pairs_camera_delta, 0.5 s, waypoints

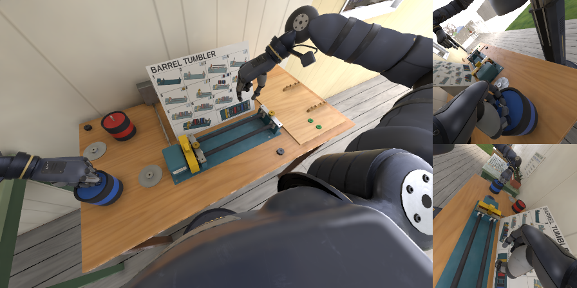R 109 -164 506, 0 52 85, -99 14 -8, 17, tips 15 24 125, 16 69 126, 7 43 74, -9 40 66, -21 39 59. L -396 131 463, 0 53 85, -98 16 -10, 0, tips 18 -40 107, 19 -56 108, 7 -45 63, -10 -43 56, -22 -42 51. Base. Camera 1386, 0 -52 -85

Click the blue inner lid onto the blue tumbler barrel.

R: position x=+0 y=+0 z=+0 grip=+1 thumb thumb_x=+0 thumb_y=-1 thumb_z=+0 index index_x=+0 index_y=+0 index_z=+0 middle middle_x=+0 middle_y=+0 middle_z=+0 ring ring_x=+0 ring_y=+0 ring_z=+0 little little_x=+0 little_y=+0 little_z=-1 | L: position x=+0 y=-1 z=-2 rotation rx=+0.1 ry=-0.1 rz=+0.0 thumb thumb_x=+0 thumb_y=+3 thumb_z=+1 index index_x=+0 index_y=-3 index_z=+0 middle middle_x=+0 middle_y=+0 middle_z=+0 ring ring_x=+0 ring_y=+1 ring_z=+0 little little_x=+0 little_y=+0 little_z=+0 | base forward=+0 left=+0 turn_left=+0.0
